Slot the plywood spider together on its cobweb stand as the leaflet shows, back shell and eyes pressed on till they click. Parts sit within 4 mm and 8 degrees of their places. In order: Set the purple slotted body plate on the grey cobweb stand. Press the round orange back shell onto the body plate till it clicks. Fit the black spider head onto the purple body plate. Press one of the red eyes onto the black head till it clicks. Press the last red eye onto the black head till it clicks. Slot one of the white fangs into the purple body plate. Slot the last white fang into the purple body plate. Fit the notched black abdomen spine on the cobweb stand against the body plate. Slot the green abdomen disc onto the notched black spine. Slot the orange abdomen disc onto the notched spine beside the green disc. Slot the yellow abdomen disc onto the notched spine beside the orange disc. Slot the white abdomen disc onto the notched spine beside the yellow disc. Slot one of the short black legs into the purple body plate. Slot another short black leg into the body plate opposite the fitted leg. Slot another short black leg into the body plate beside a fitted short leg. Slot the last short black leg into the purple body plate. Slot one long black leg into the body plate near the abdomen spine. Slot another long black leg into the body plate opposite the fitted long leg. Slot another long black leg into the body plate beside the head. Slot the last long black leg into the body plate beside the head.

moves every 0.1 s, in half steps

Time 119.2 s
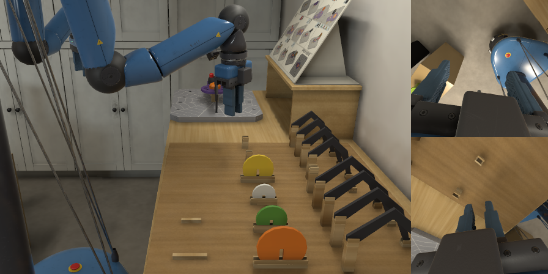C522 R518586493503600502434504425020e443552469 L384589624500600501554501416094e370553548

R511514372495460503500
R513512372495462503500
R513512372495462503500
R513512372497464504500
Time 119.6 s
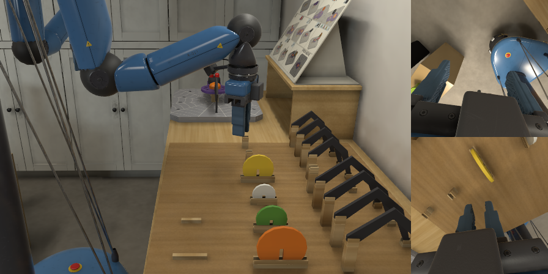C522 R520588469501600501456501410020e443552464 L384589624500600501554501416094e370553548

R513512372498466502500
R513512372498468500500
R513512372498470500500
R511514372498472500500
